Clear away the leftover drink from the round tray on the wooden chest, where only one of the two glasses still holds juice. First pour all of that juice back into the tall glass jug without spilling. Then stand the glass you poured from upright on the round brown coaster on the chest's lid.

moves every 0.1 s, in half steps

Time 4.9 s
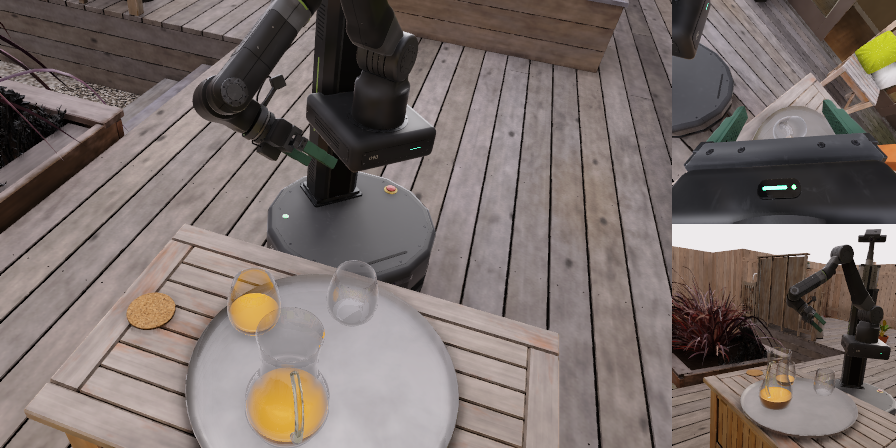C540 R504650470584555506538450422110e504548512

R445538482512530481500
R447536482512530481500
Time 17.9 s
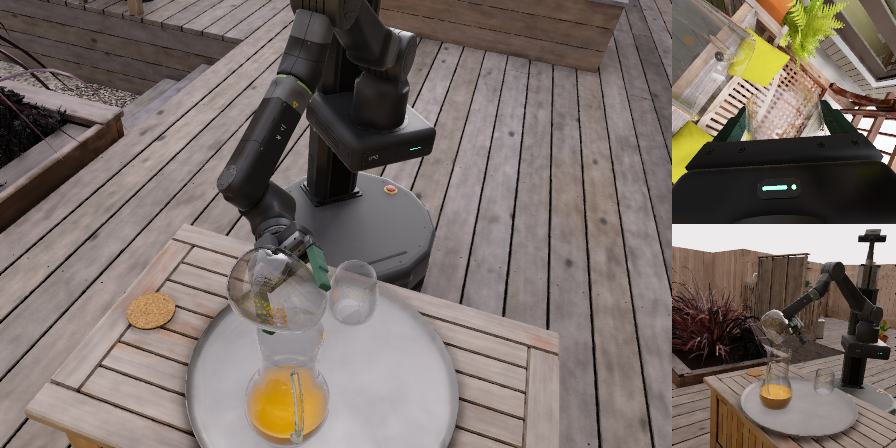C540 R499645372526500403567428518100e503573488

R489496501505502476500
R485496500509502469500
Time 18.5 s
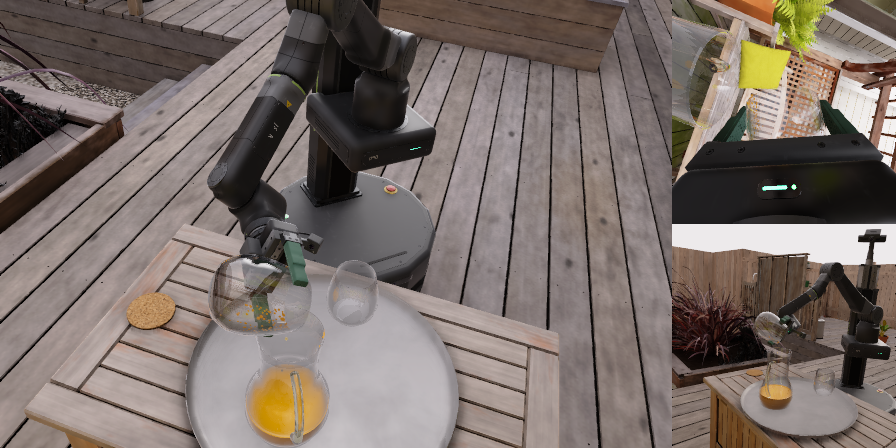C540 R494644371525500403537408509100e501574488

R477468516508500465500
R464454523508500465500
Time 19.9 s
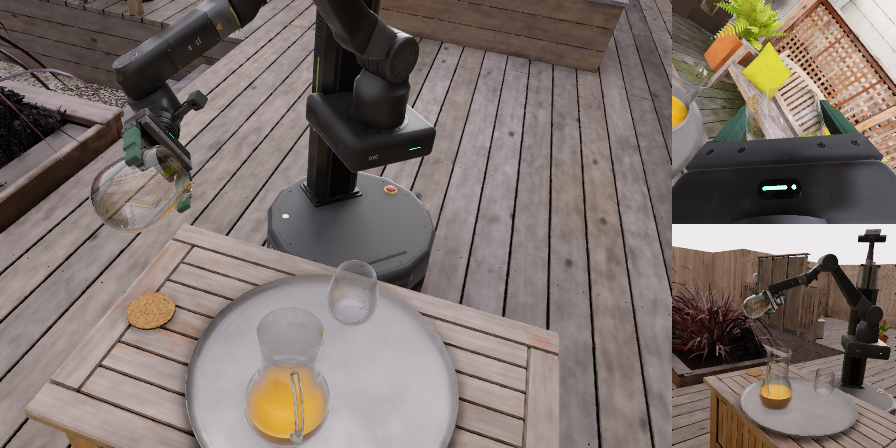C540 R444621408526500403445418485100e482561515

R439564559509500463500
R447574553511500464500
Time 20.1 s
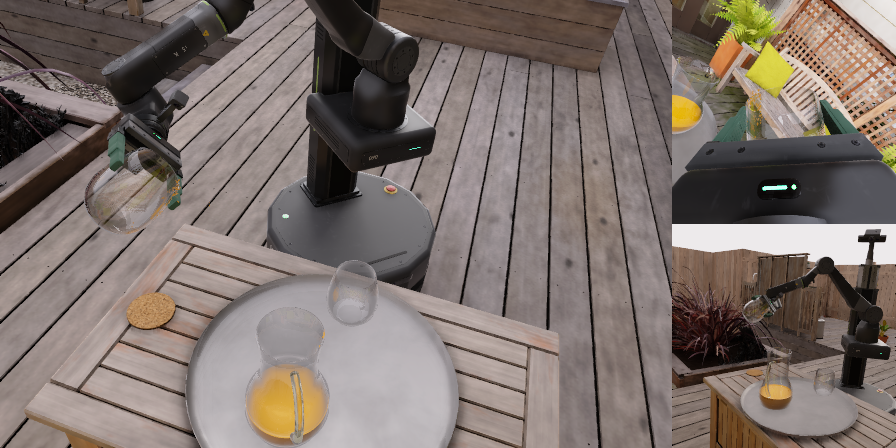C540 R437628414526500403434427483100e476565517

R455582547510500465500
R463588541508500465500
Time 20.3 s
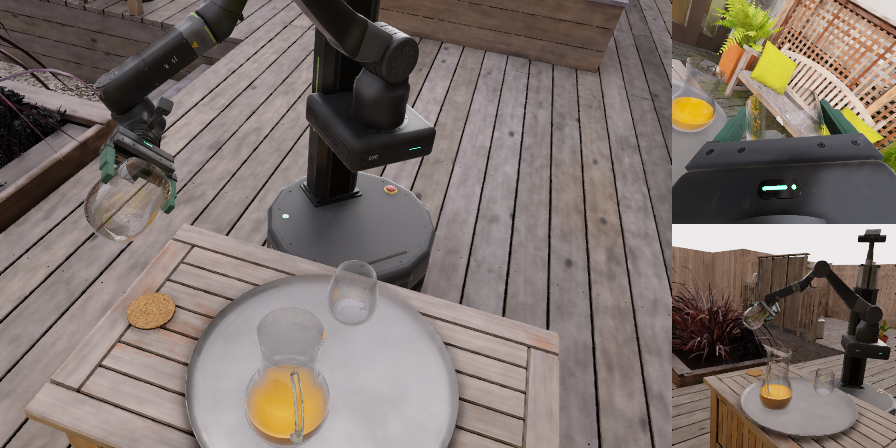C540 R432637420526500403425437480100e471570518

R469596537509500463500
R472598531509502463500
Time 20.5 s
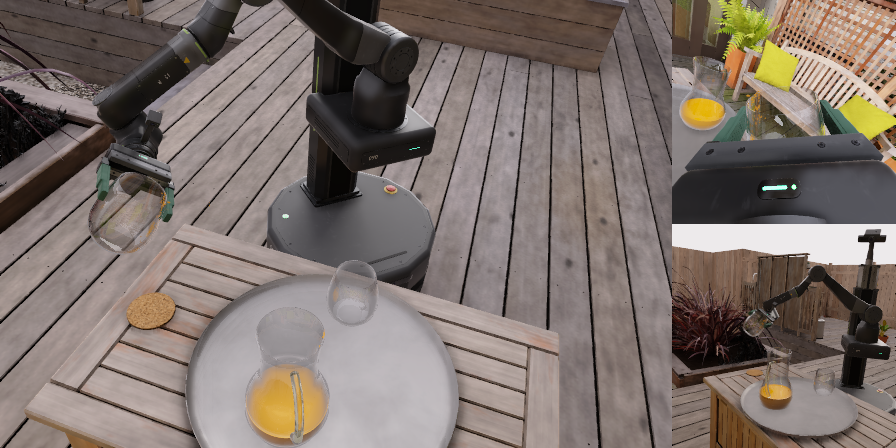C540 R428648423526500403417449478100e465578518

R478598527510502465500
R483602524510500465500
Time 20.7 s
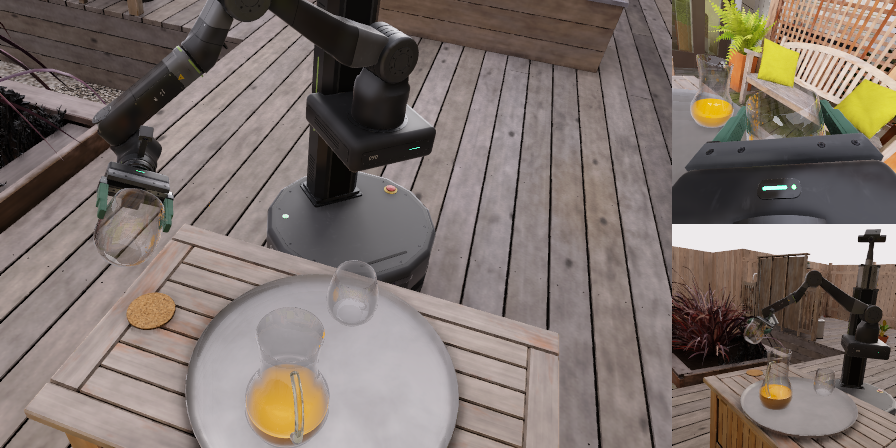C540 R426658426525500403411462477100e461585518

R486604519509500463500
R487604515509500463500
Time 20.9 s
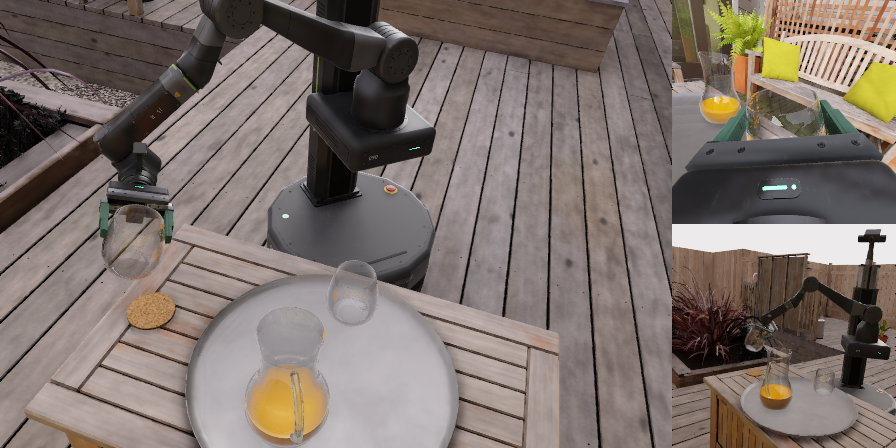C540 R424670428526500403406475475100e457594517

R490598512509500467500
R495592509508500473500
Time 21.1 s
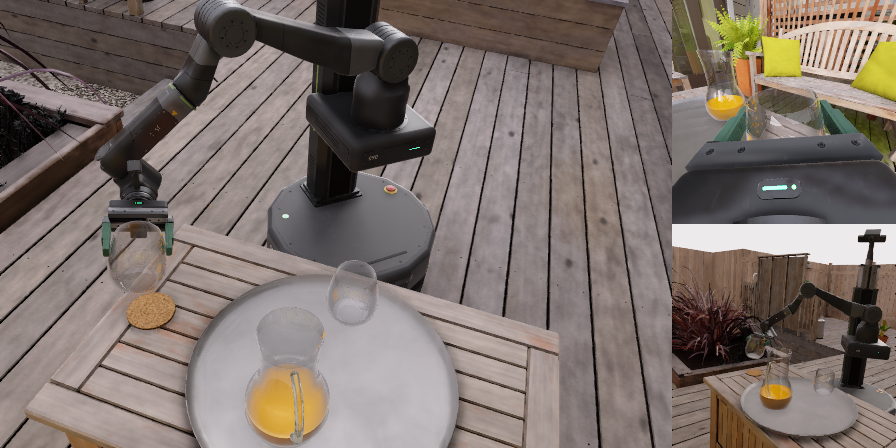C540 R422681430526500403404488474100e453603517

R498582506506502481500
R499570504503502488500
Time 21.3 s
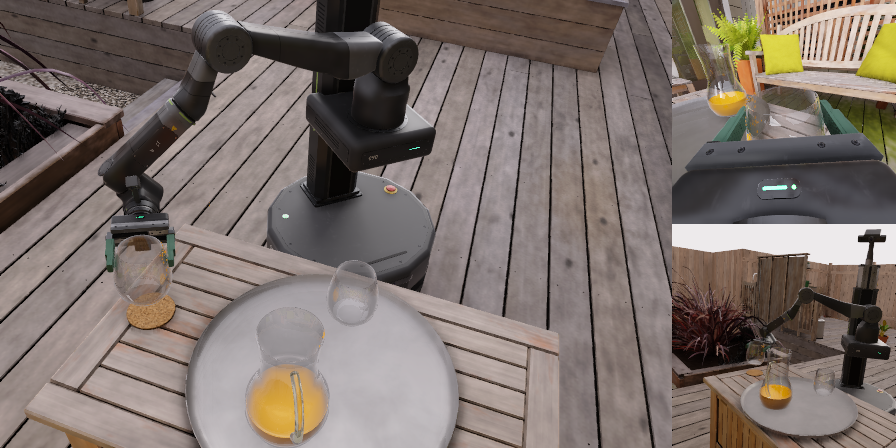C540 R422690430526500403403497474100e452611516

R499554504
R499542502
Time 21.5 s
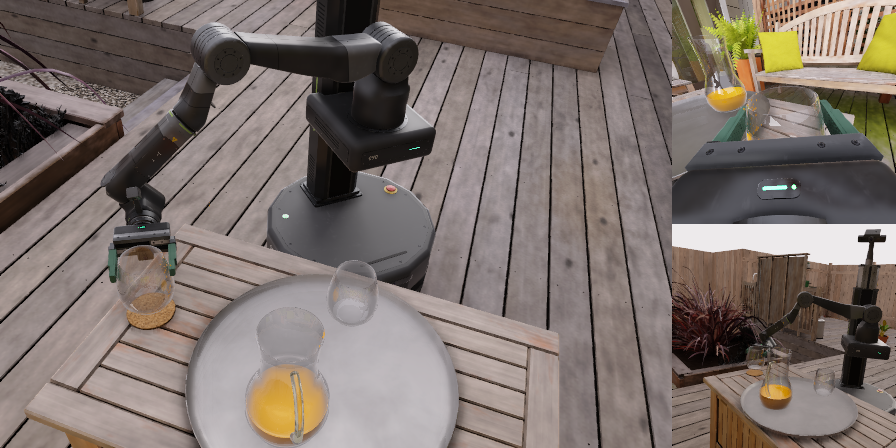C540 R422697431525500403403499475100e451617516

R500526500500500500500
R500514500
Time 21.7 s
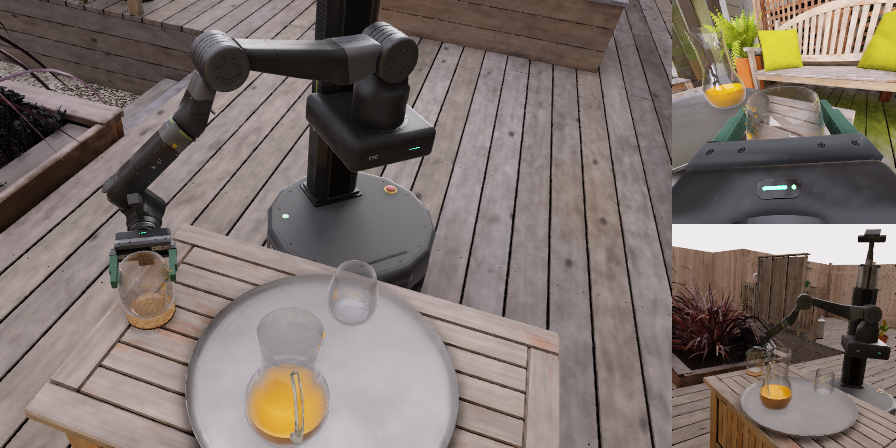C540 R422700431525500403403499475100e450621516

R502508501
R502506501
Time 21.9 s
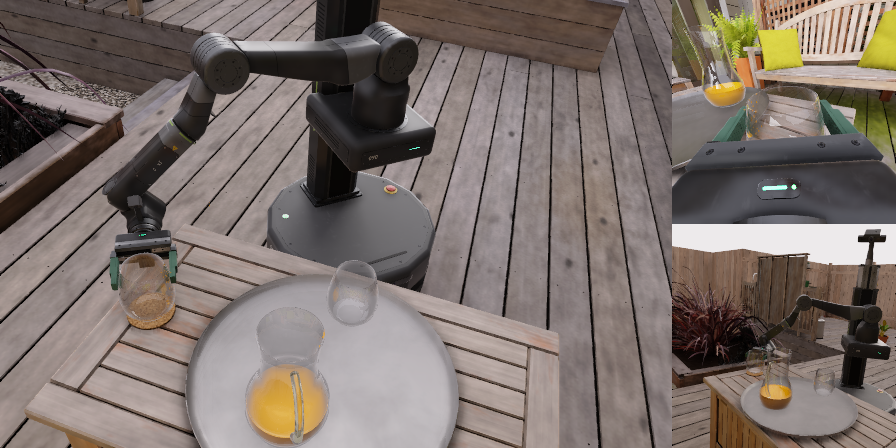C540 R422701431525500403403499475100e450622516

hold
hold
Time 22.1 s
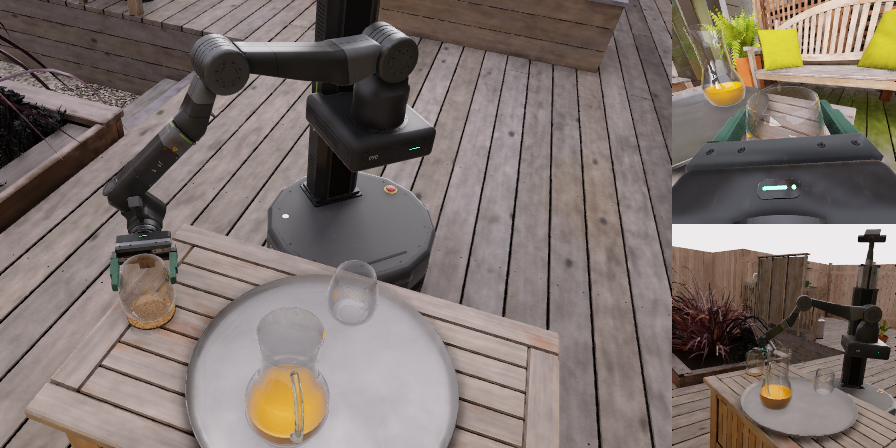C540 R422702431525500403403499475100e450622516

R502500501500500500510
hold
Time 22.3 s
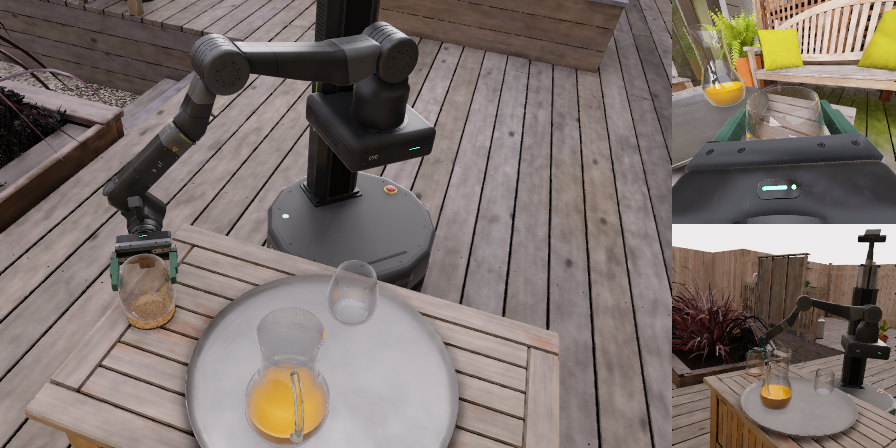C540 R422702431525500403403499475100e450622516

hold
hold
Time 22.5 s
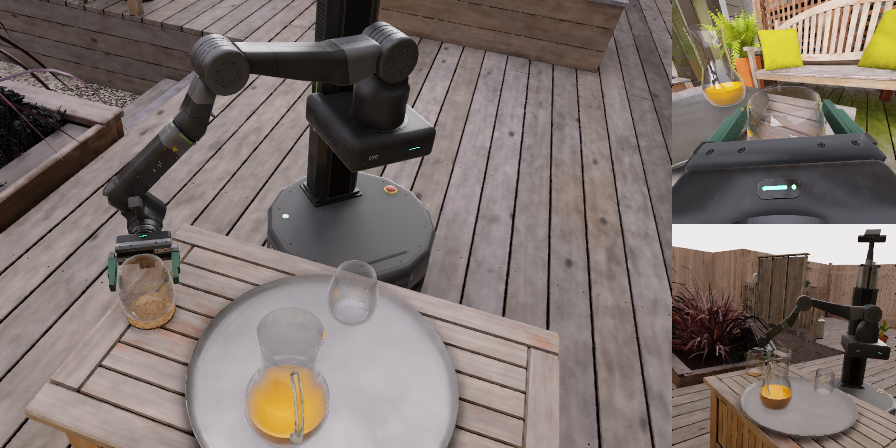C540 R422702431525500403403499475110e450622516

R499498502
R499494512
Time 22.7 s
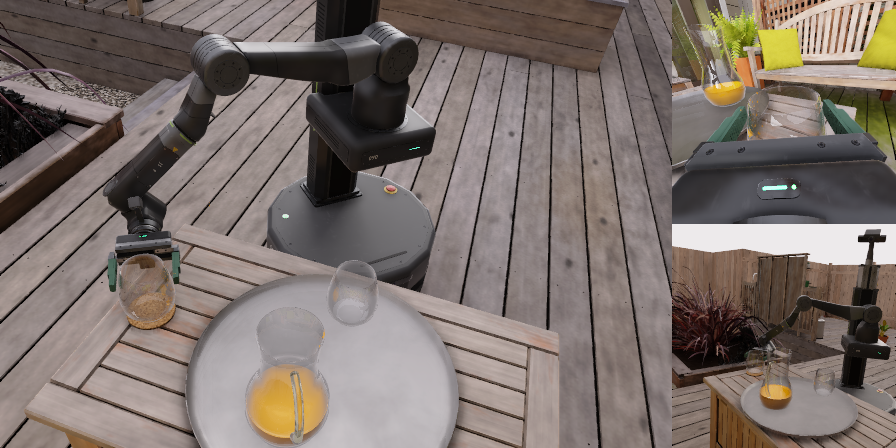C540 R422702431525500403403499475110e450622516

R494490527
R487478552
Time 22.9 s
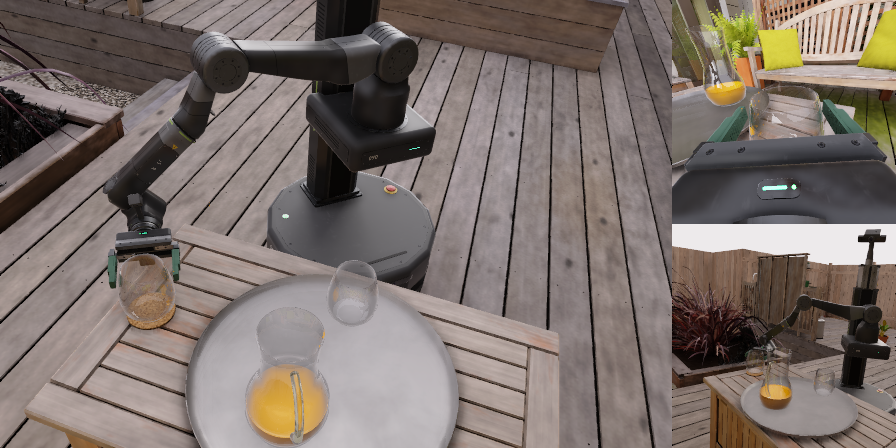C540 R421701434525500403403499475110e450621517

R483466572
R482456578
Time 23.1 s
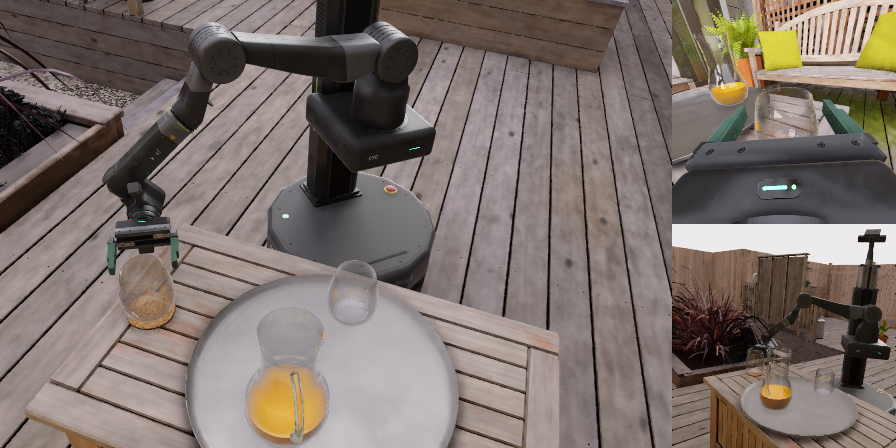C540 R419698441525500403403499475110e448617522

R482450576
R482442570
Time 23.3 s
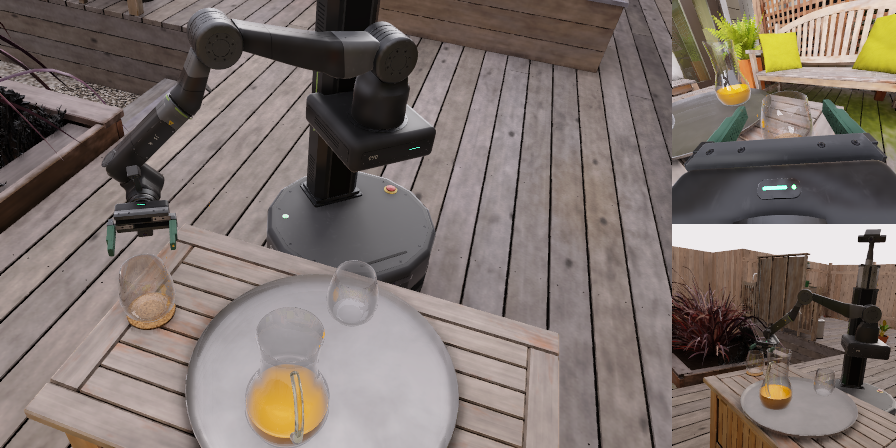C540 R417693449525500403403499475110e446611527

R486438563
R491450545
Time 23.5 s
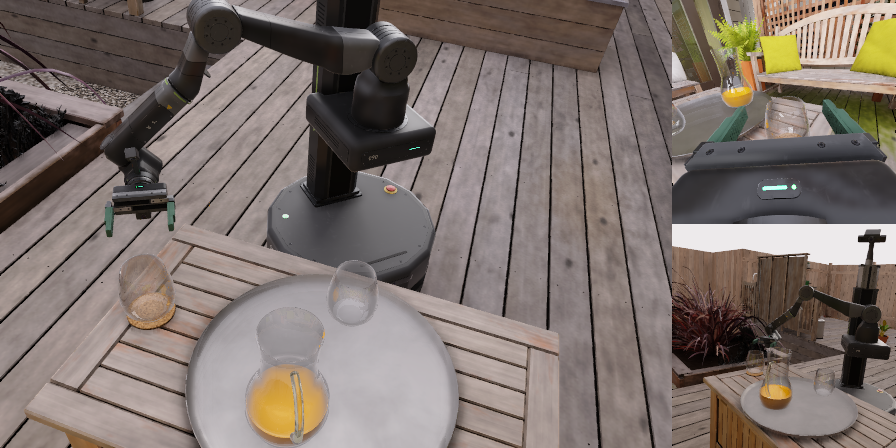C540 R415686456525500403403499475110e446605532

R495468526
R499484510
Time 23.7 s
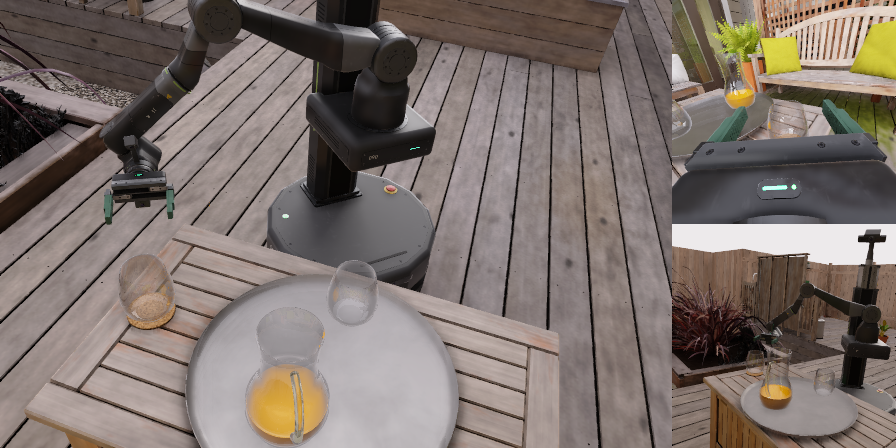C540 R414683460525500403403499475110e446601534

hold
hold
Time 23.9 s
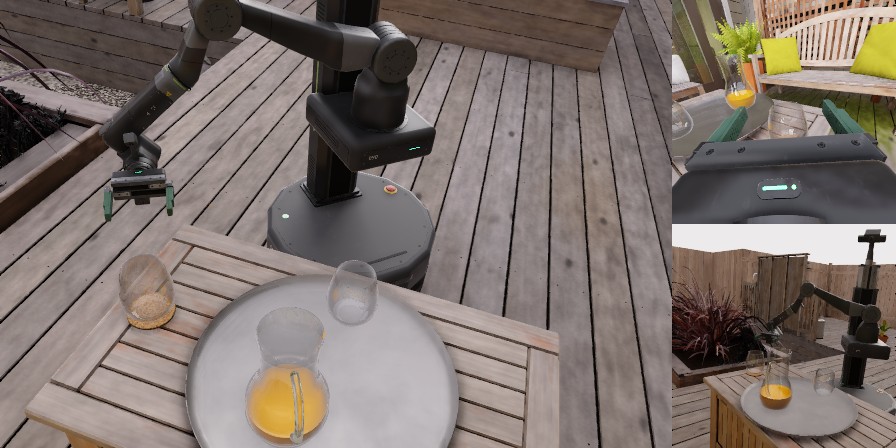C540 R414682460525500403403499475110e446601535

hold
hold
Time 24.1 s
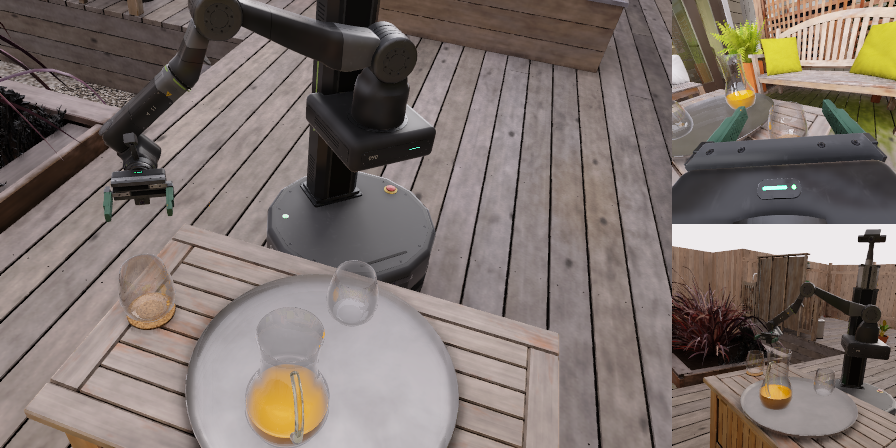C540 R414682460525500403403499475110e446601535

hold
R501500496
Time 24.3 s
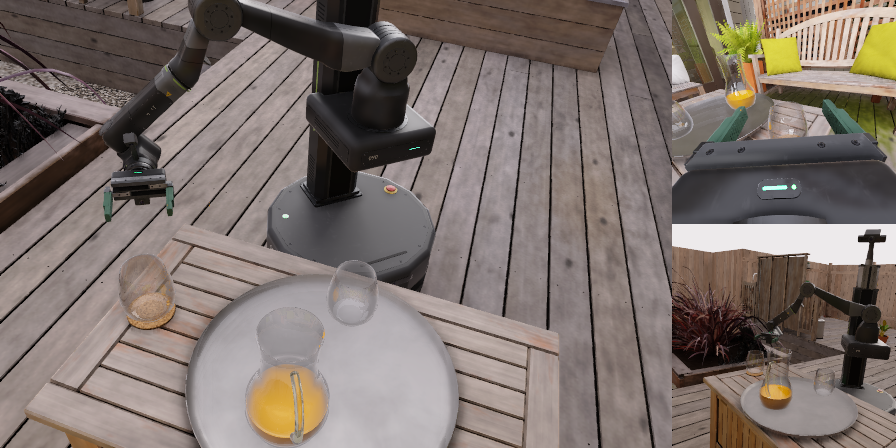C540 R414682460525500403403499475110e446601535

hold
hold
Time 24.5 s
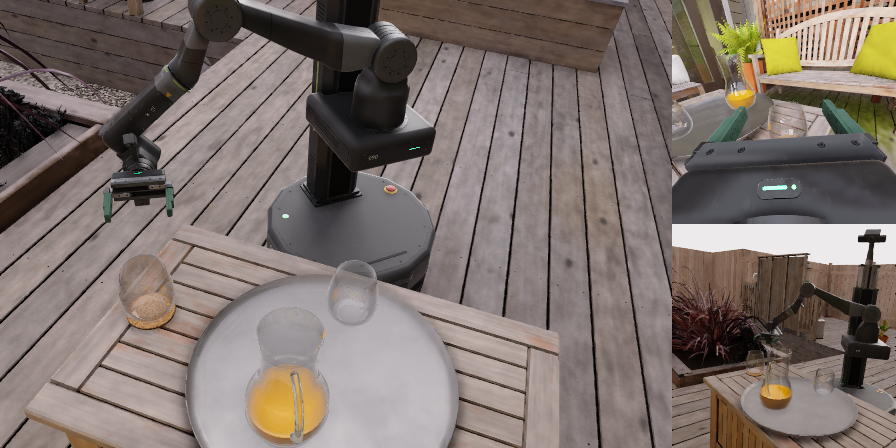C540 R414682459525500403403499475110e446601534

hold
hold
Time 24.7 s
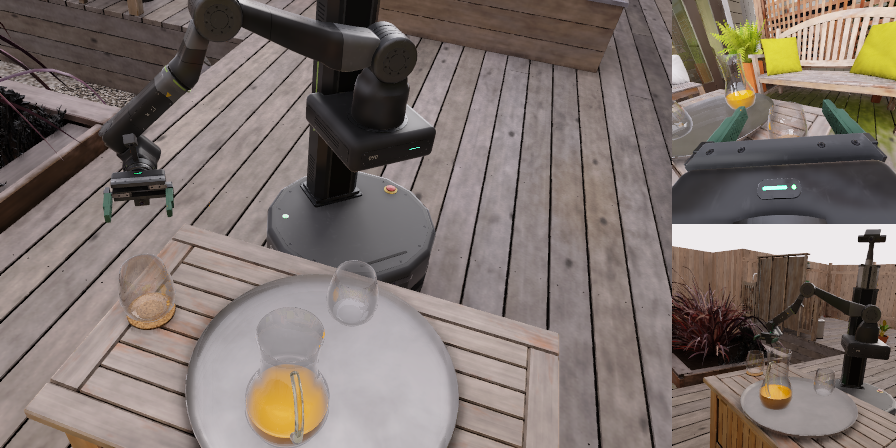C540 R414682459525500403403499475110e446601534

hold
hold
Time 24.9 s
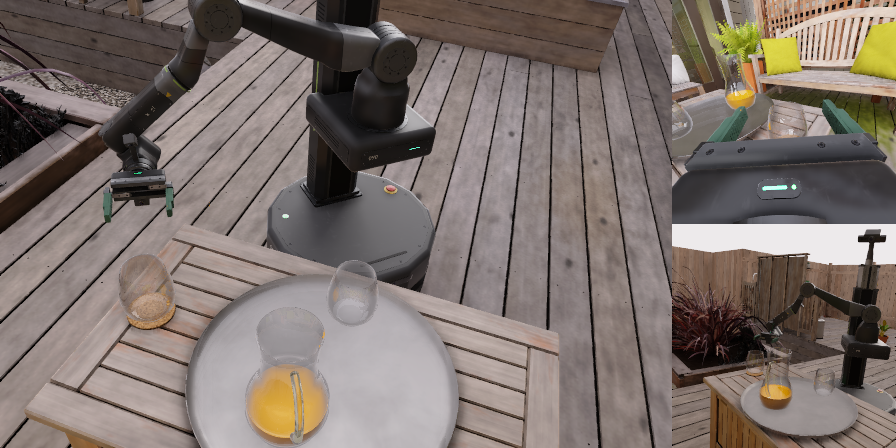C540 R414682459525500403403499475110e446601534

hold
hold
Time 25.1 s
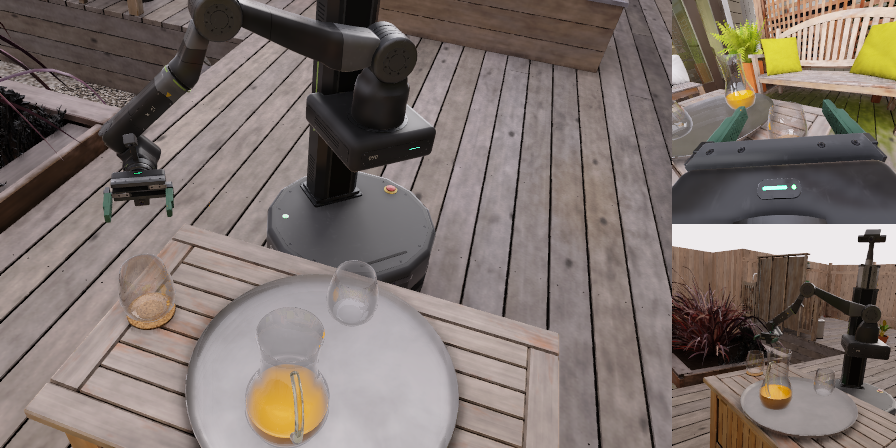C540 R414682459525500403403499475110e446601534

hold
hold
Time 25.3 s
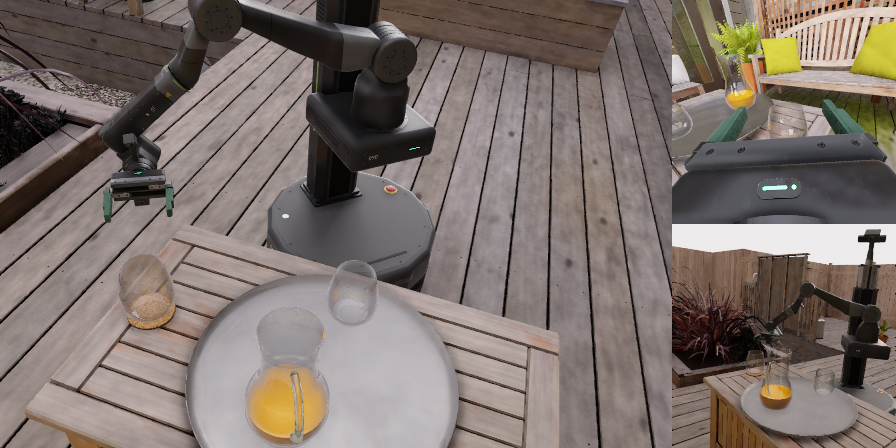C540 R414682459525500403403499475110e446601534

hold
hold
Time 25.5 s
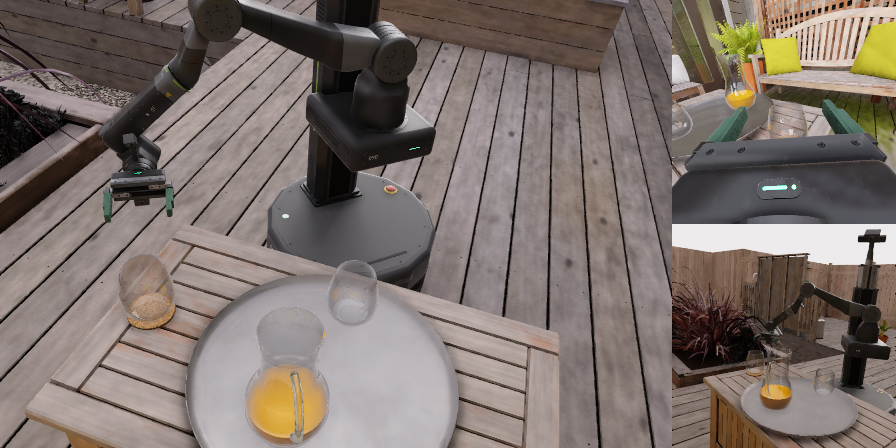C540 R414682459525500403403499475110e446601534

hold
hold
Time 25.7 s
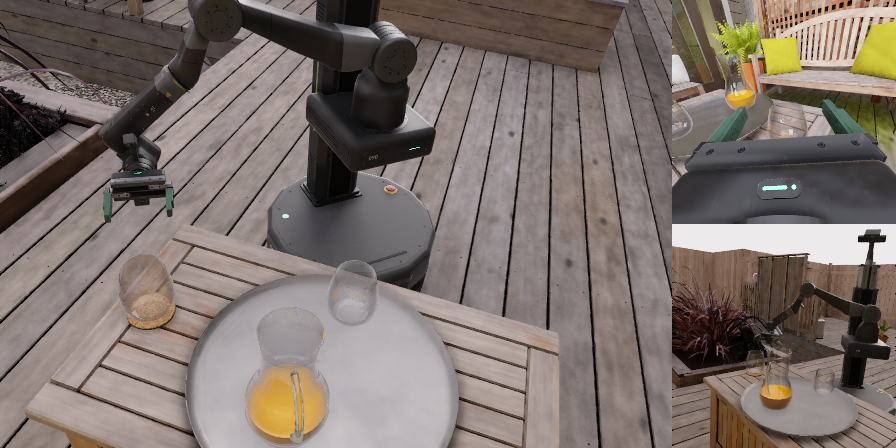C540 R414682459525500403403499475110e446601534

done
